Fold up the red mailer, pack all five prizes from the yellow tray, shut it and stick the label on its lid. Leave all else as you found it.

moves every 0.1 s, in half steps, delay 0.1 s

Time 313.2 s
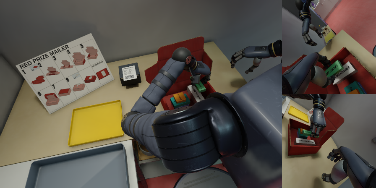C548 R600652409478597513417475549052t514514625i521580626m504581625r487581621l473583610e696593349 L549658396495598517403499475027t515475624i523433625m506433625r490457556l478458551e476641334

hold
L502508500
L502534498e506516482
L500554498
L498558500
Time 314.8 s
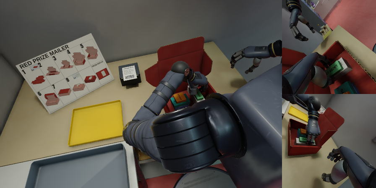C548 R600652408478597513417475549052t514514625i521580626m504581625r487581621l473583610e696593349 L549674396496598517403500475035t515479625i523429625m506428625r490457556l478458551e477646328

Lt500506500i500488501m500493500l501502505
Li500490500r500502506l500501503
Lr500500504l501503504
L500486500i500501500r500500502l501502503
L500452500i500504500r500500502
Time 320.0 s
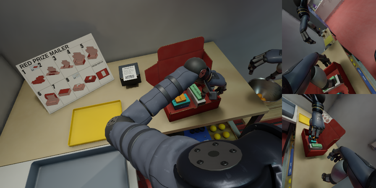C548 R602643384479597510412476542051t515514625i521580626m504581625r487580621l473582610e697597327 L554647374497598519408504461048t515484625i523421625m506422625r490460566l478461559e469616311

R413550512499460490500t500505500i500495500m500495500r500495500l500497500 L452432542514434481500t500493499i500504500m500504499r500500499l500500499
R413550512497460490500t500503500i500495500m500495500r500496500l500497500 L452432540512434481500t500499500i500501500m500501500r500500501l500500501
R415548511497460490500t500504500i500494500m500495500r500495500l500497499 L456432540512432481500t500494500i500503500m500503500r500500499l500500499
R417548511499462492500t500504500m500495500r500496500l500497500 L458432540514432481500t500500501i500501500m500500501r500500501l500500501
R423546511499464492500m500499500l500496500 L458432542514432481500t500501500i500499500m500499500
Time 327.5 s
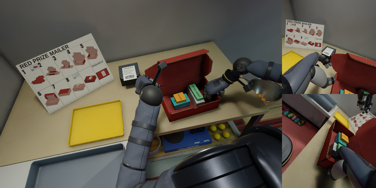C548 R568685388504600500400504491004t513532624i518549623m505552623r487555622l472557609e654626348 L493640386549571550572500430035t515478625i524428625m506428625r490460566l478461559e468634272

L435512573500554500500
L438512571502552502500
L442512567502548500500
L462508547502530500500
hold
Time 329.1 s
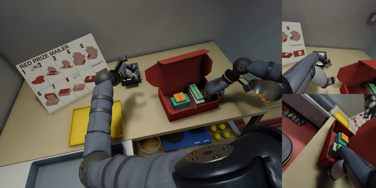C548 R568685388504600500400504491004t513532624i518549623m505552623r487555622l472557609e654626348 L479642402566570525535500406035t515478625i524428625m506428625r490460566l478461559e458619289

L543512516498502500500t500497500i500502500m500503500
L543512516498504502500t500494499i500502500m500503499
L541512514500504500500t501486497i499507499m500506499r500499498l501500498
L539512513t500496500i500504500m500504500r500500501l501500500
L525510508500490500500t500499501i500503501m500503501r500500501
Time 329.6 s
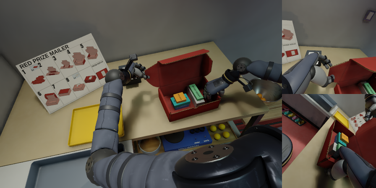C548 R568685388504600500400504491004t513532624i518549623m505552623r487555622l472557609e654626348 L490645405567570523532500405018t516467623i523434625m506434624r490459565l479461559e461622292

L510504503498478502500t499502502i500502501m500503501l500500501
L502504500498474500500t500498500i500504500m500504500
L502502500500472500500t500496500i500506500m500505500
L506504497500464500500t500495500i500506500m500505500
L509502493500454500500i500505500m500505500
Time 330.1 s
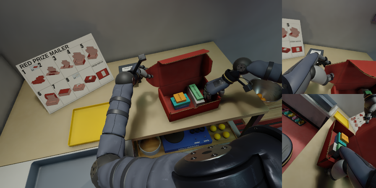C548 R568685388504600500400504491004t513532624i518549623m505552623r487555622l472557609e654626348 L492645405560571537552500415012t515466624i524439626m506439625r490460566l479461560e465627287

L511502489498448500500t500496500i500506500m500505500
L513502487498448500500t500495500i500506500m500501500
L517502485500448500500t500495500i500506500
L522502484500450502500t501492497i499504498m499506497r500500499e574540505
L530502483498454502500t503480491i497509495m499513494r500500497l500500498e571532510
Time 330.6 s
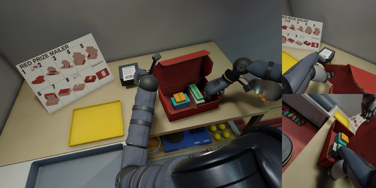C548 R568685388504600500400504491004t513532624i518549623m505552623r487555622l472557609e654626348 L494645401539570559583500445003t514462625i524446626m507441626r490460566l479461560e479639285

L538502483498462500500i498508496m499512494r500500498e567526512
L543498486498486500500t501495499i500501500m500504498r500500501l500500499
L547496488498508500500t500507502i501495502m500496500l500500502
L547500490498514500500t500509502i500495501m500494501l500500502
L549502496498512500500t500506502i500499500m500497501
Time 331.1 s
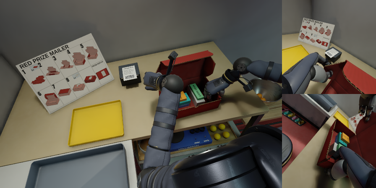C548 R568685388504600500400504491004t513532624i518549623m505552623r487555622l473557609e654626348 L502643396525570567594500465001t515459624i524444626m506442625r490460565l479461558e492644285

L548502502t500504501i500502499m500498500
L547504508t500505500i499499499m500496500
L545506514t500512499i500489498m500488499e517500516
L539508517498504500500t501514498i499489497m500490499e502494518
L523506514t501509499i498495496m500496499e497496514
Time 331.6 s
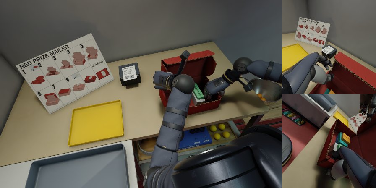C548 R568685388504600500400504492004t513531624i518549623m505551623r487554621l473556608e654626348 L513643395527570566592500461023t514470625i525430627m506433626r490460566l478461560e496645287

L509504507t500503500i498501497e497498506
Li499505498
L500504504t500499500i500507499
L482504498500504500500t500499500i500507500
L465504491500506500500t500498500i501499501
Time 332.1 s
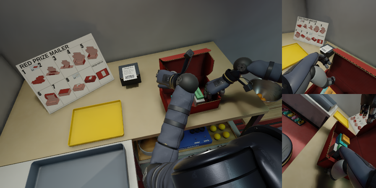C548 R569685388504600500400504492004t513531624i517549623m505551623r487554621l473556608e654626348 L515643396528570565592500460036t515478624i523425624m506429625r490460566l478461560e494644287

L453504490498510500500t501493499i501498502m500502500r500500499l501500499
Rt504526491i502491496m500495498 L449504491498512500500t500501500i501502501m500499500r499500500l501500500
R510520501500500500500t501510498i501497499m500498500r500499500 L451502488500512500500e445484467
R512512499500500504500t500499500i500501500m500501500r500501500l500501500 L456502478500512500500t500505500i500503500m500497500
R512504499497500506500t500498500i499502500m500502500r500502500l500502500 L463500467500510500500t500503500
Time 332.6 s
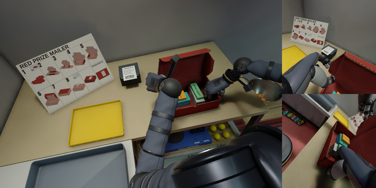C548 R569685388503600501400503492005t514531624i518550623m505552624r487554622l473556608e655626347 L503643391535571562587500451034t515477624i524427625m506428625r490460566l479461560e481641278

R512496499498502504500t500497500i499503500m500503500r500503500l500504500 L471496459500506500500r501500500
R508494499t500496499i499504500m500504500r500504500l500505500 L487496471
R502496500500500502500t501493500i500513502m500511501r500508499l499511501
Rt501497500i501513502m500512501r500509500l500510501
Rm499509501r500509500
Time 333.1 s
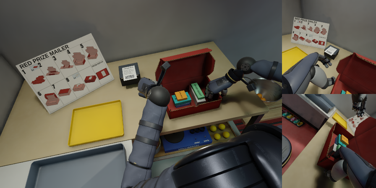C548 R570684388500600500400500492020t514525624i517559624m505561624r487561621l472565609e657626347 L498643385537571560585500448037t515479624i524427625m506427625r490460566l479461560e476640272

Ri501506500m499504500
Rt501501500i503503500
Rm500501500 L500500498
R498500498 L499500494
R498500498 L497498494
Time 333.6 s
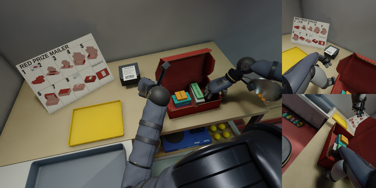C548 R570684388500600500400500492027t515525624i521567625m504567625r487568621l473570609e657626347 L498643384537571560585500448037t515479624i524427625m506427625r490460566l479461560e476640271

R500500498 L498498496
hold
hold
R502462500499500506500i500501500m500501500r500501500l500501500 L468488519496532522500t500503500i500497500m500498500
R504424500499500510500t500498500i500502500m500502500r500502500l500502500 L439472537494562542500t500505500i500495500m500496500
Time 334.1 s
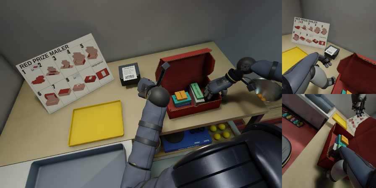C548 R570684388500600500400500492027t515525624i521568625m504568625r487568621l473570609e657626347 L498642384537571560585500448037t515479624i524427625m506427625r490460566l479461560e476639271

R506410503501502512500 L426464542494570548500t500506500i500493500m500494500
R512414503499504514500t500498500i500502500m500502500r500502500l500503500e540472504 L432466540494570548500t500504500i500497500m500496500
R539422507500518520500 L446468543494570550500t500506500i500494500m500494500
R569432512502534524500t500498500i500502500m500502500r500502500l500503500 L462472547494570550500t500503500i500497500m500497500
R587442514502542528500 L485480551494570550500t500508500i500493500m500493500
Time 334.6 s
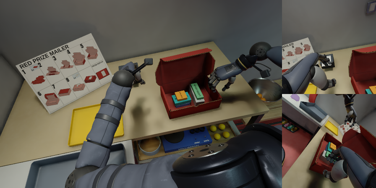C548 R576660389484599502401484502032t515523624i521570625m504570625r487571621l473573609e674618342 L480635395529591529526522406053t515487624i524419625m506419625r491460566l479461560e449610284

R585446520502544526500t500495500i500505500m500505500r500505500l500504500 L505490555494570550500t500503500i500497500m500497500
R544446546501534510500t500495500l500504500 L523500556494570548500t500508500i500492500m500492500
R501444576500520496500i500504500m500504500r501504500 L535506553494568546500t500503500i500497500m500497500
R480444593501514488500t500494500i500505500m500505500r501505500l499505500 L557514541497550534500t500506500i500494500m500494500
R476444592501514486500t500496500r500504500 L576516523498528520500
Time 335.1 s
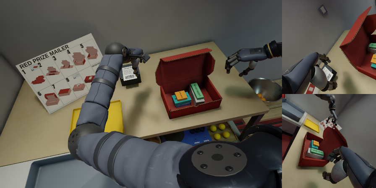C548 R587644402475596510408474530043t515518624i521576625m504576625r487576621l473578609e679611343 L484634409499599514455512411068t515495624i524411625m506411625r491460566l479461560e456602307

R474448592501516484500t500492500i500508500m500508500r500508500l500506500 L580514499499512510500
R470458592504516482500t500497500i500503500m500503500r500503500l500503500 L569510486
R452478590504518480500t500490500i500510500m500510500r500510500l500510499 L539506487
R435500581504520480500t500497500i500503500m500503500r500503500l500503500
R424512538503514486500t500492500i500508500m500508500r500508500l500507498
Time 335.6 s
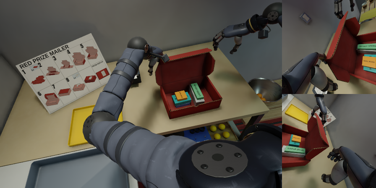C548 R578634428493599513411488544063t514508624i521586625m504586625r488586622l472590609e656608362 L501637408494599513447508415074t515498624i524408625m506408625r491460566l479461560e460605310

R426514492503506494500 L498502500
R441512463
R458510456
R476508472
hold
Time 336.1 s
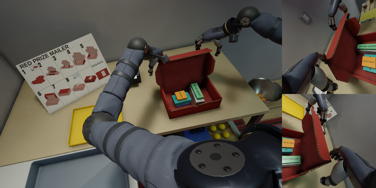C548 R562637424499599515413492548074t515503624i521591625m504591625r488592622l473591609e648611363 L500638408494599513447508415074t515498624i524408625m506408625r491460566l479461560e460605310

R498502500
hold
hold
hold
L500498500
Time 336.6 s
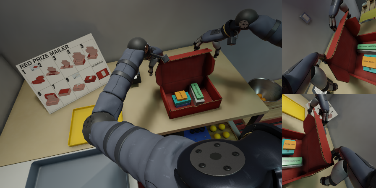C548 R562637424498599515413491548074t515503624i521591625m504591625r488592622l473591608e648611363 L500638408494599513447508415074t515498624i524408625m506408625r491460566l479461560e460605310

R502500500
hold
hold
R500500500
hold
R501500494500504500500 L510500505500504500500
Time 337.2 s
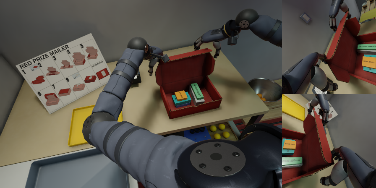C548 R562637424498599515413491548074t515503624i521591625m504591625r488592622l473591608e648611363 L500637408494599513447508415074t515498624i524408625m506408625r491460566l479461560e460605310

R503500484500510500500 L525500514500508500500
R502500478502510502500 L535498513502510500500
R496500476 L536498501502508498500
R488500473502500504500 L535500487504504496500
R482500472502498504500 L532502477
